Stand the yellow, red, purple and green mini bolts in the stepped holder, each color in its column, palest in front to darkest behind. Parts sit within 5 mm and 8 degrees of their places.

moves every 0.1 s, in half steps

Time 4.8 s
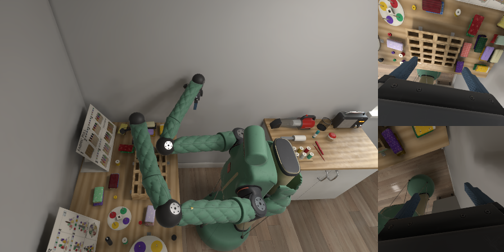C549 R535785555500600500499500600110e490774449 L448779451500600500499500600110e500740337

R502498500 L502498500
R502496500 L504496499
R504490499e499508494 L504490499e493504507
R504482499e499500494 L504482499e493496507
R504474499e499492494 L502474500e493488507
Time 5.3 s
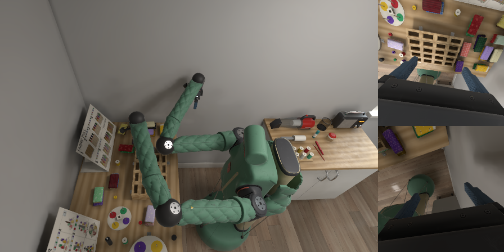C549 R535783555500600500499500600110e490773449 L448777451500600500499500600110e501739337

R502468500e499486492 L502468500e493482507
R502462500e499480492 L502462498e493474507
R502456500e499474494 L504456497e493470507
R504450499e499470494 L504450499e493468507
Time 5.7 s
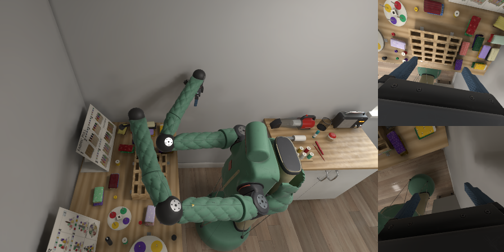C549 R535775555500600500499500600110e490765449 L448769451500600500499500600110e501731337

R504446499e499468494 L504446499e493466509
R504448499e499470494 L502448500e493466509
R502454500e499474494 L502454500e493468507
R502454500e499472492 L502452500e493466507
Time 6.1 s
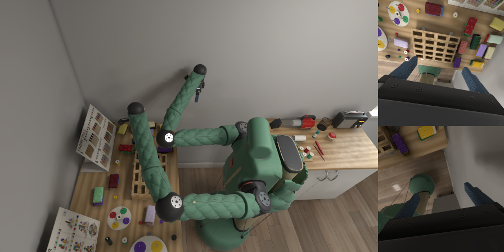C549 R535765555500600500499500600110e491756449 L448759451500600500499500600110e501722337

R502454498e499472492 L502452500e493466507
R504454497e499472492 L504454497e493468507
R504454499e499474494 L504456497e493468507
R504456499e499474494 L504458499e493470507
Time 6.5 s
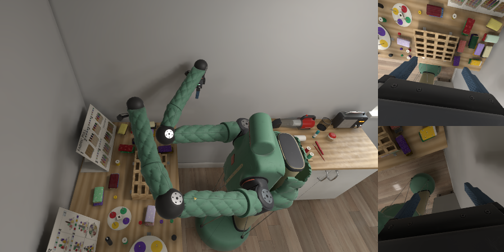C549 R535756555500600500499500600110e491747449 L448750451500600500499500600110e501713337

R502458500e499476492 L502458500e491470507
R502454500e499472492 L502454500e491468507
R502452500e499470494 L502450500e493466507
R504452499e499472494 L504452499e493466507
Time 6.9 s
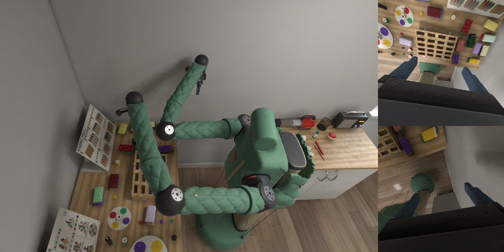C549 R535747555500600500499500600110e491738449 L448741451500600500499500600110e501705337

R504454499e499474494 L504454499e493466507
R504452499e499472494 L504452497e493466507
R502454500e499472492 L502454500e493468507
R502454500e499472492 L502454500e491468507
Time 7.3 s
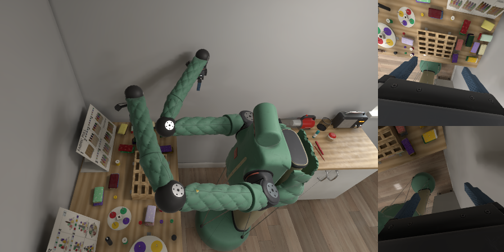C549 R535738555500600500499500600110e491729449 L448732451500600500499500600110e501695337

R504452499e499472492 L504452499e491466507
R504452499e499472492 L504452497e493466507
R504454499e499472492 L504454499e493466507
R504454499e499472492 L504454499e491468509
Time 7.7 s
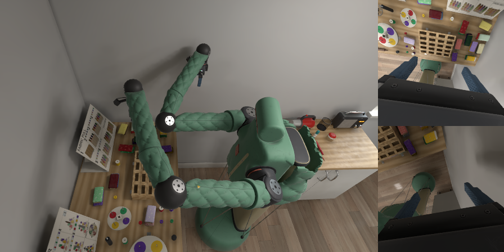C549 R535729555500600500499500600110e491720449 L448723451500600500499500600110e501686337

R502450500e499470492 L502450500e491466509
R502448500e499470492 L502448498e493464509
R504454499e499474492 L504454499e493468509
R504458499e499478492 L504458499e491472507
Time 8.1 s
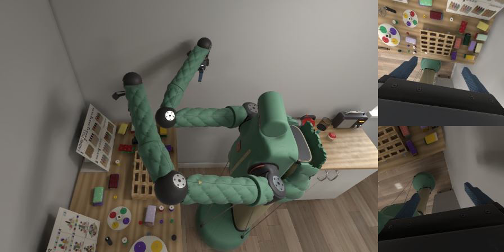C549 R535720555500600500499500600110e491710449 L448714451500600500499500600110e501677337

R504456499e499476492 L504456499e491470507
R502454500e499474492 L502454498e491468507
R504452499e499472492 L502452498e493466509
R504454499e499474492 L504454499e493468509
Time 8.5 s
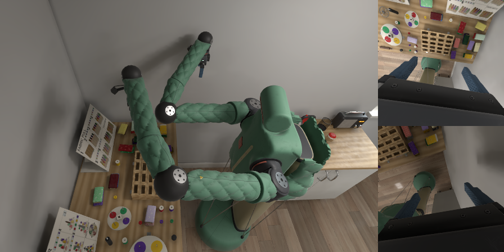C549 R535711555500600500499500600110e491701449 L448705451500600500499500600110e501668337

R504456499e499476492 L504456499e491470509
R504454499e499474492 L504454499e491468509
R504454497e499476492 L504454499e491468509
R504454497e499476492 L504454499e491468509
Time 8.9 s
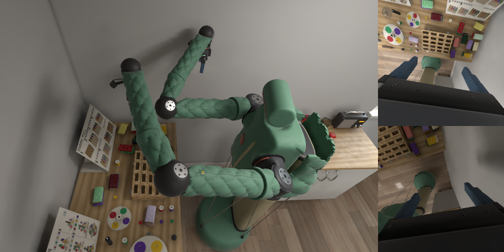C549 R535702555500600500499500600110e491693449 L448696451500600500499500600110e501659337

R502452500e499472492 L502452500e491466509
R502456500e499474492 L504456497e491468507
R504462499e499478490 L504462499e491470507
R504468499e499484490 L504468499e491476507
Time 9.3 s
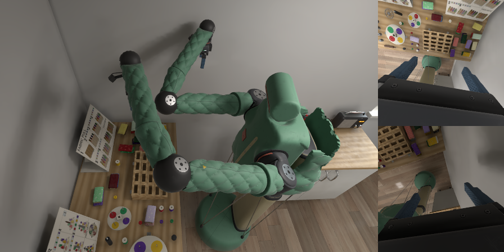C549 R535694555500600500499500600110e490684449 L448688451500600500499500600110e501650337

R504474499e499492492 L502474500e491484509
R504482499e499502492 L502482498e491498509
Le491506509
hold
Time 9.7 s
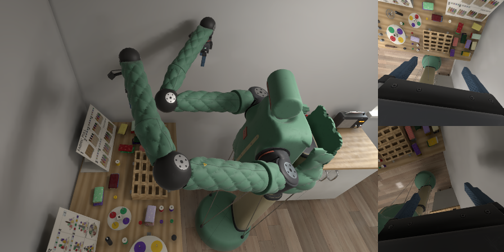C549 R535691555500600500499500600110e490680449 L448685451500600500499500600110e501647337

L504496499
hold
hold
L504502497502496500460
L499512494507492495460
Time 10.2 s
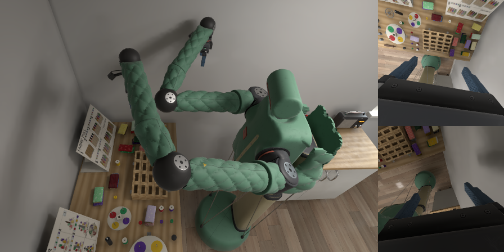C549 R535691555500600500499500600110e490680449 L448686451501600501498499600110e501647336

L492538487517478488460
L484562482526464480500
L479580479535452473475e480590442
L479586479540444468500
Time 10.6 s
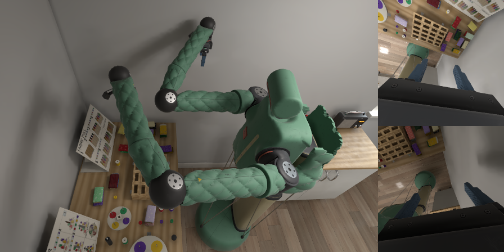C549 R535691555500600500499500600110e490680449 L444700448513597522469483594064e498659327

R510490501504502497500 L482584482540438464500
R523484505507504495500 L485578490539436461500
R547466516517506488500 L485568496539438459500
R572446525526510480500 L484562500537438459500e503598447
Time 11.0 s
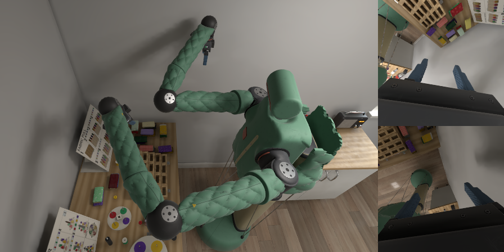C549 R541687556507599508502492600110e490681450 L440716445521581555427476564064e498679312

R594426526533516473500 L480556503537436457500e508590451
R601416519534520469500e477562543 L480546505535438457500
R604408506536520467500e475576552 L476546503534440455500
R600408497532520468500e470588575 L472540504532442455500
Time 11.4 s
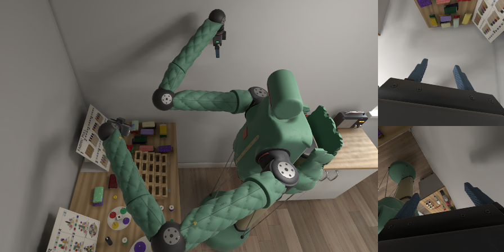C549 R560670558528591529511467594110e487687458 L435727446514559580403493522064e501694300

R598404481530520470500e476570566 L470536502532442453500
R601402470528522470500 L468532500534440451500
R601402454526524470500 L467532496536440451500
R595408441523524473500 L469526492534444451500
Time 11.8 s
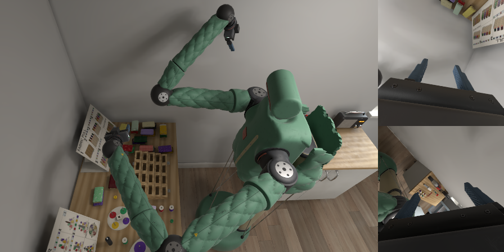C549 R579651551551577539516447584110e484691471 L427734445494537593405527483064e506706292

R591412425521526473500 L466528488534444451500
R586416416519526475500e496522513 L462528487536442449500
R576424407517528478500e497522508 L462530485536442449500
R570432400515528480500e497522510 L465530482536444451500
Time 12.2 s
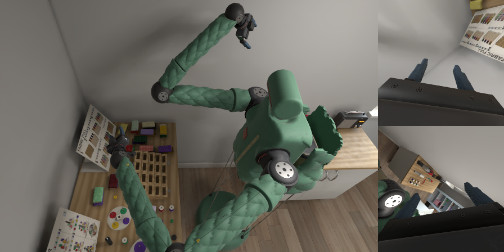C549 R596635532569562537521434572110e483689474 L420740441466521592435565461064e509710288

R564442393512530482500e494528513 L469534480536446451500
R558452387510528485500 L471534478536446451500
R548464391507528489500 L476538475538444451500
R537476402505524493500 L482540472536444451500
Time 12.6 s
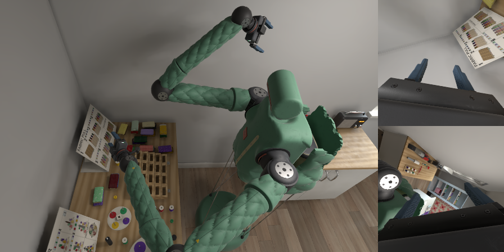C549 R606626509580554527527427563110e483688477 L414749436439515578478591465064e509711287

R525486432503518496500 L490546469538444451500
R515492462502510498500 L494546471538444451500
R506496487 L504552469538444451500
L512552472538442451500
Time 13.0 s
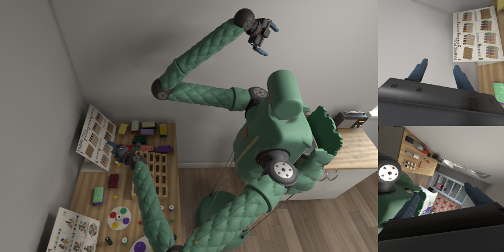C549 R608625501582552523530426560110e483688479 L413759429419523555522597491064e510718287

L523556473536442453500
L533558475536442453500
L541558476534442453500
L552560479534442451500e492554527
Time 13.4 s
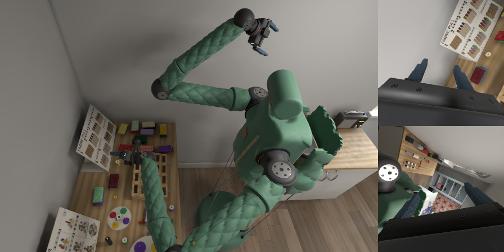C549 R608625502582552523530426560110e483688479 L419772423414542527549581530064e509730290

L562562482534440451500e490552532
L571562487530442452500e490552534
L578564492528442452500e493556535
L586566493527440448500e495560537
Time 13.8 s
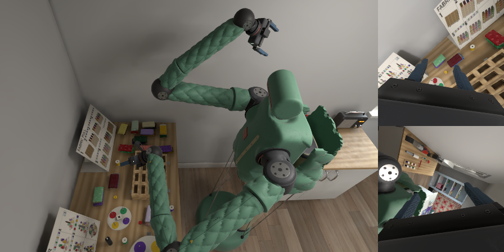C549 R608625502582552523530426560110e483688479 L434786420426567505552552567064e508741295

L590566496527442448500e499560534
L593568500525442446500e502564532
L591568500523442445500e508568531
L589572504521444443500e514572528
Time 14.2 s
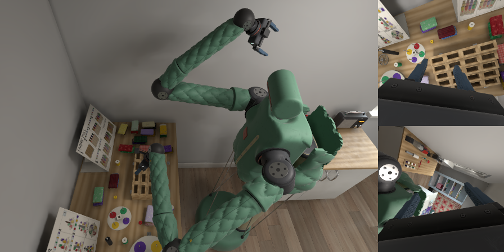C549 R608625502582552523530426560110e483688479 L453800419458591495533520592064e510753301

L585574503521444445500e521574523
L585576503519444443500
L579574502519444443500
L573572504519446443500
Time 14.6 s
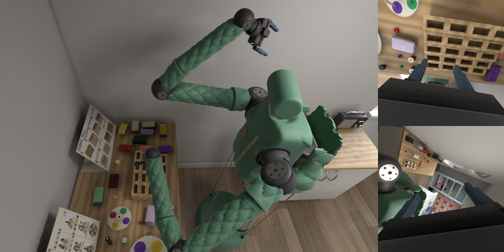C549 R608625502582552523530426560110e483688479 L469816419499600500497500600064e516769303

L563568502515448448500
L549556502512456456500
L532538500508468471500
L518520502504482483500
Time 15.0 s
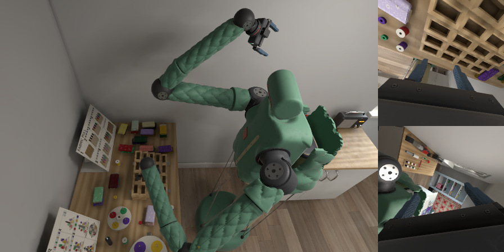C549 R608625501582552523530426560110e483688479 L478827419525596511469497595064e525781303

hold
hold
L502498502500500500500
hold
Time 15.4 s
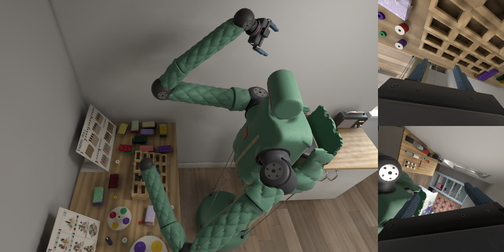C549 R608625502582552523530426560110e483688479 L478828419527596512468498595064e525782303

hold
hold
R506498503 L502496502
R509498505 L504494503
Re498522498
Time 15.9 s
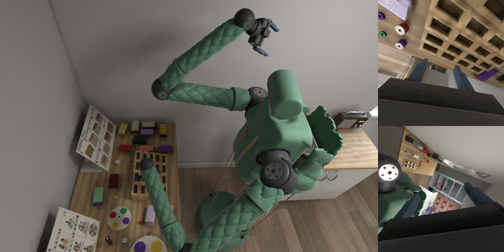C549 R608625502582552523530426560110e483688479 L478827419527596512468498595064e525782303

R505498505
hold
hold
R504498503 B500499500
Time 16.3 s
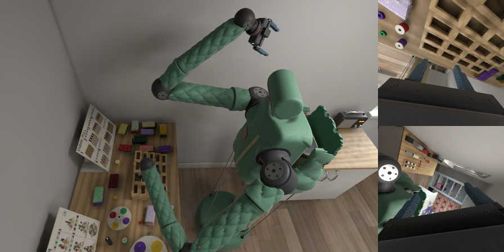C549 R608625502582552523530426560110e483688478 L479827419527596512468498595064e526782303

B501493498
B501482496
B502470493
B503459491
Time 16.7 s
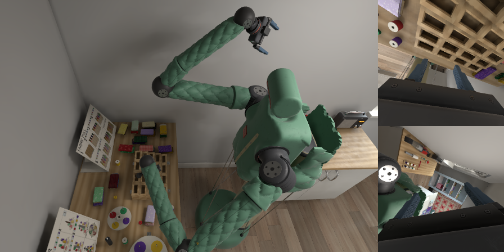C549 R609625507582552523530426560110e483688488 L478827426527596512469497595064e523782312

B503451488
B503444487
B504442486
B504442486
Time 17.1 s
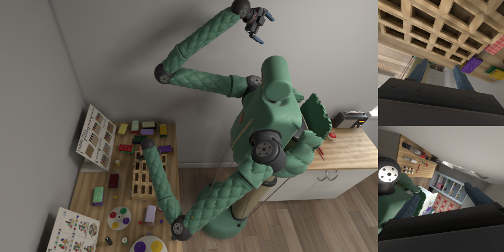C549 R610625533583552519533426559110e484687515 L477827456527596510472498596064e518782338

B503446487
B503453489
B503460490
B502471493
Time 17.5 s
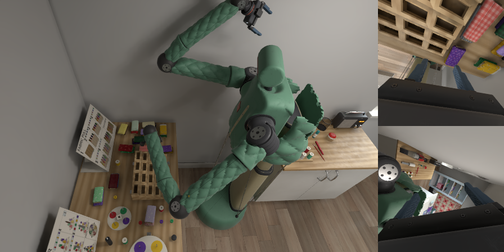C549 R612625554584552516535426558110e486687538 L476827481527596509475498597064e514782360

B501483496
hold
hold
hold
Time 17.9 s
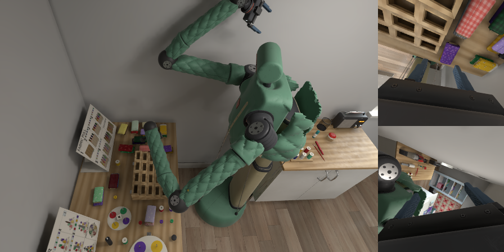C549 R613625557584552516535426558110e486687544 L476827486528596509476498597064e513782365

hold
hold
hold
hold
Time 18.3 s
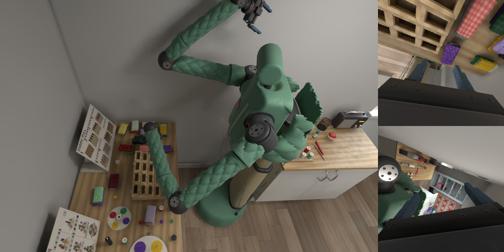C549 R613625556584552516535426558110e486688544 L476827485528596509476498597064e513782366

hold
hold
hold
L505502505
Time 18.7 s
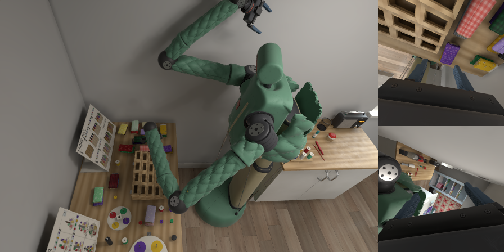C549 R613625557584552516535426558110e486687544 L476827485528596509476498597064e513782366

L508510517
R503500505 L514530538500502498500
L520550553499502496500
L523568556500506490500
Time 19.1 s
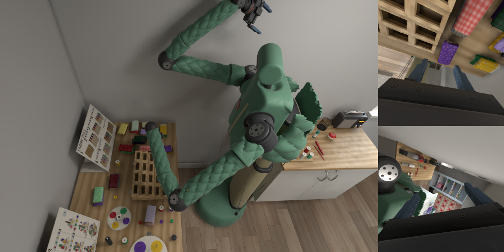C549 R613625556584552516535426558110e486688544 L479834491529595509477498597064e513786371

L518566543499508484500
L512550526499508488500
L506526511
hold
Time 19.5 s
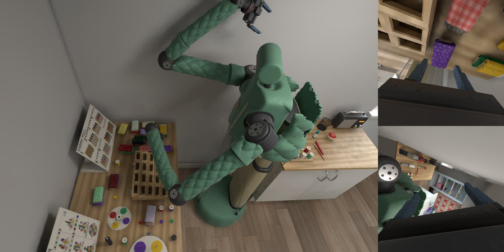C549 R613625557584552516535426558110e486688544 L481844498537593507481500598064e513791379

hold
hold
hold
hold
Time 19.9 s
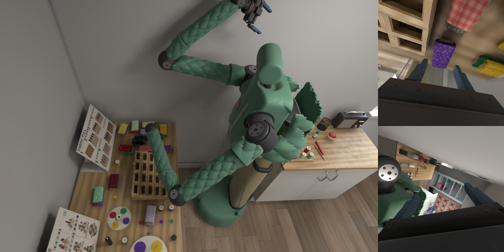C549 R613625556584552516535426558110e486688544 L481844497536593507481500598064e513791379

hold
L500498502
hold
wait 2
L502512502
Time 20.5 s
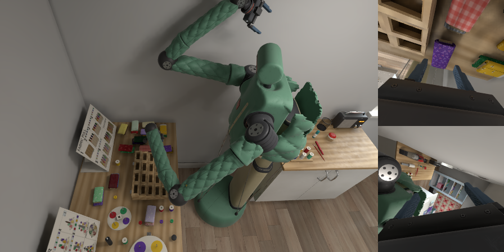C549 R613625557584552516535426558110e486688544 L481844498536593507481500598064e513791379

L503528503500498500500
L505540503
L505544503
L504544501
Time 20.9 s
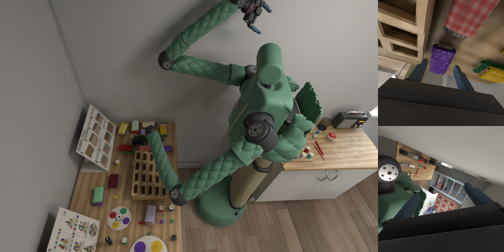C549 R613625557584552516535426558110e486688544 L481852498537593507481500598064e515794380

L502538502500500500500
L502522502e496502511
L502510502500500500460
L502502500500500500460
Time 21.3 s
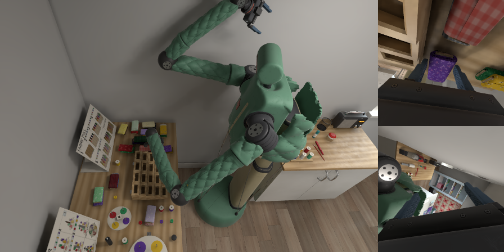C549 R613625557584552516535426558110e486688544 L481858498537593507481500598064e516795381

L502498502500500500460
L502496502500500500460
L502496502500500500490
L502488500500500500490
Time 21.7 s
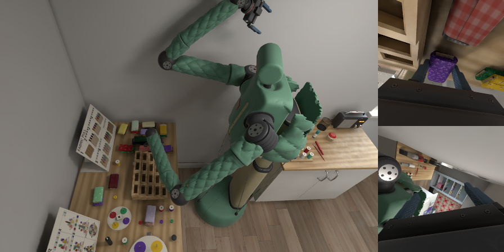C549 R613625557584552516535426558110e486688544 L481858498537593507481500598055e516795381

L502476498500500502490
L499444488499500506500
L499418476497500515500
L491410461495502540500
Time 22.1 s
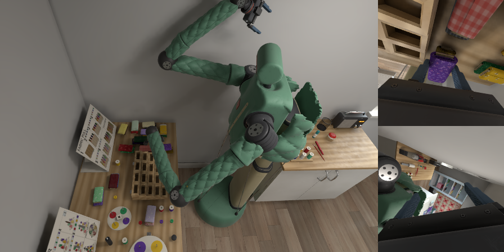C549 R613625557584552516535426558110e486688544 L481848496532594507480500598055e515791377

L485418450490504566500
L477426442489506578500
L469432435487506581500e501448430
L459440427488504583500e511452428
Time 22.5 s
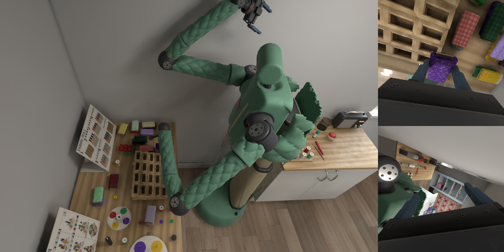C549 R613625556584552516535426558110e486688544 L476833484482598500485497599055e515781362

L455452424487504581500e520462432
L450466423489504578500e528472434
L446472424489504578500e534480439
L443476427489504580500e535486445
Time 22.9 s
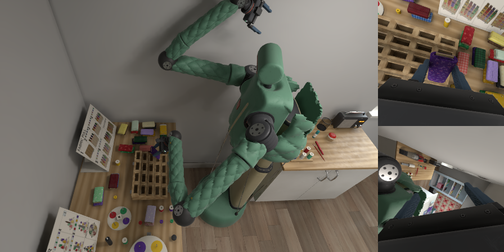C549 R613625556584552516535426558110e486688544 L465825468432573494489498599055e520774347

L442480431488504574500
L443486435490504556500
L446490440494504536500
L462498459498502517500e511484477
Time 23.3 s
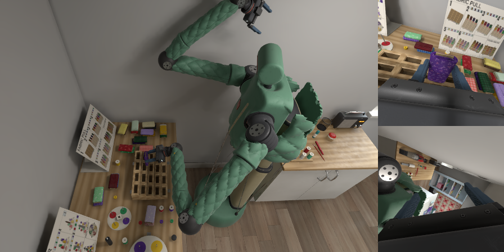C549 R613625556584552516535426558110e486688544 L453822454409540493493500600055e527772338

L481506480499500506500e501492494
L495504497
hold
hold
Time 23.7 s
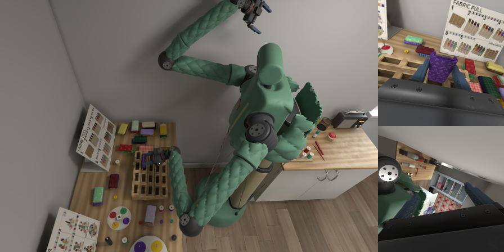C549 R613625556584552516535426558110e486688544 L451824451408538493493500600055e527771336

hold
L500506502
L500516502
L501528504
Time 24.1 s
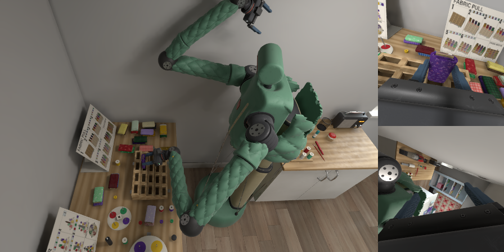C549 R613625556584552516535426558110e486688544 L450826451408538493492500600055e528772337

L503534503
L503534503e499514513
L502530502e496508511
L500524502498500502500
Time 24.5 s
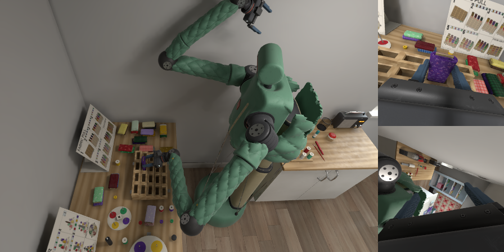C549 R613625556584552516535426558110e486688544 L450833452408538493492500600055e528774339

L502516502
L502508502
L502502502500500500515
hold
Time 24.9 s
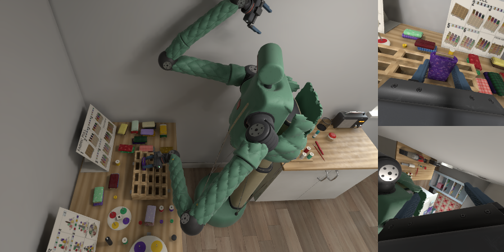C549 R613625556584552516535426558110e486688544 L450835452407537493492500600055e529775339

hold
hold
hold
L507490503
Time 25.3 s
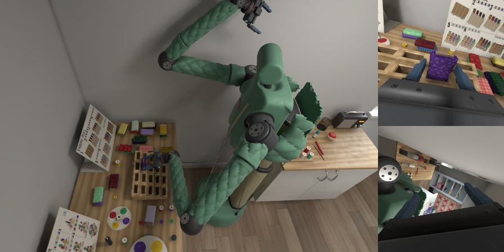C549 R612625556584552516535426558110e486688544 L450836452408537493492500600070e529776339

L515480503
L534460507
L554444515501500496500e498488492
L565444533502500481500e486488503
